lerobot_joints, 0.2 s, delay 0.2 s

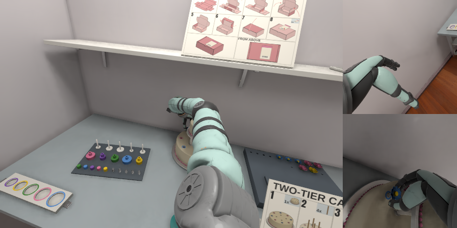R joints 43 92 -74 43 108 -87 109, 243 -812 123, -18 10 -98, -46 -89 0, 30, tips 13 17 104, 20 60 105, 5 60 105. L joints 15 131 17 98 147 -85 47, 408 364 507, 0 0 -100, -100 0 0, 81, tips 13 10 103, 18 -89 104, 3 -90 105. Torso joints 281. Base. Head -66 27. Camera 76 -85 616, 32 -81 -48, -91 -41 8
{"right_j1.pos": 42.8, "right_j2.pos": 91.7, "right_j3.pos": -74.2, "right_j4.pos": 43.2, "right_j5.pos": 107.6, "right_j6.pos": -86.7, "right_j7.pos": 108.8, "right_grip.pos": 38, "right_thumb_x.pos": 12.7, "right_thumb_y.pos": 17.1, "right_thumb_z.pos": 104.1, "right_index_x.pos": 20.0, "right_index_y.pos": 60.2, "right_index_z.pos": 105.2, "right_middle_x.pos": 5.4, "right_middle_y.pos": 59.8, "right_middle_z.pos": 105.0, "left_j1.pos": 14.7, "left_j2.pos": 130.8, "left_j3.pos": 17.3, "left_j4.pos": 98.1, "left_j5.pos": 146.6, "left_j6.pos": -85.1, "left_j7.pos": 47.4, "left_grip.pos": 100, "left_thumb_x.pos": 12.7, "left_thumb_y.pos": 10.3, "left_thumb_z.pos": 103.3, "left_index_x.pos": 17.8, "left_index_y.pos": -89.1, "left_index_z.pos": 104.3, "left_middle_x.pos": 3.4, "left_middle_y.pos": -89.5, "left_middle_z.pos": 105.2, "t1.pos": 280.9, "forward.pos": 0.0, "left.pos": 0.0, "turn_left.pos": 0.0, "pan.pos": -65.9, "tilt.pos": 26.8}

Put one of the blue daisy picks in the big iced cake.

{"right_j1.pos": 41.5, "right_j2.pos": 89.8, "right_j3.pos": -74.3, "right_j4.pos": 41.6, "right_j5.pos": 107.1, "right_j6.pos": -84.7, "right_j7.pos": 108.5, "right_grip.pos": 35, "right_thumb_x.pos": 12.8, "right_thumb_y.pos": 19.1, "right_thumb_z.pos": 103.8, "right_index_x.pos": 19.4, "right_index_y.pos": 59.0, "right_index_z.pos": 104.7, "right_middle_x.pos": 5.4, "right_middle_y.pos": 59.5, "right_middle_z.pos": 105.5, "left_j1.pos": 14.8, "left_j2.pos": 130.8, "left_j3.pos": 17.3, "left_j4.pos": 98.1, "left_j5.pos": 146.6, "left_j6.pos": -85.1, "left_j7.pos": 47.4, "left_grip.pos": 100, "left_thumb_x.pos": 12.7, "left_thumb_y.pos": 10.3, "left_thumb_z.pos": 103.3, "left_index_x.pos": 17.8, "left_index_y.pos": -89.1, "left_index_z.pos": 104.3, "left_middle_x.pos": 3.4, "left_middle_y.pos": -89.5, "left_middle_z.pos": 105.2, "t1.pos": 280.9, "forward.pos": 0.0, "left.pos": 0.0, "turn_left.pos": 0.0, "pan.pos": -65.8, "tilt.pos": 26.8}
